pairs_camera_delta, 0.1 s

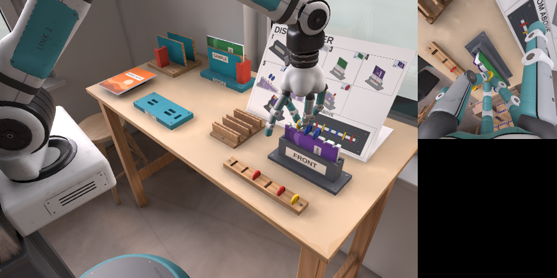R 230 -49 758, 13 80 58, 67 36 -65, 2, tips 0 -8 146, 100 -32 140, 6 8 147, -6 8 147, -90 -29 144. Camera 1395, -10 -78 -61

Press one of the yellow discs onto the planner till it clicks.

position x=+0 y=+8 z=+6 rotation rx=-0.1 ry=+0.0 rz=-0.2 grip=+8 thumb thumb_x=+0 thumb_y=+23 thumb_z=-17 index index_x=+0 index_y=+0 index_z=+0 middle middle_x=-13 middle_y=-18 middle_z=-16 ring ring_x=+13 ring_y=-18 ring_z=-15 little little_x=+0 little_y=+0 little_z=+0
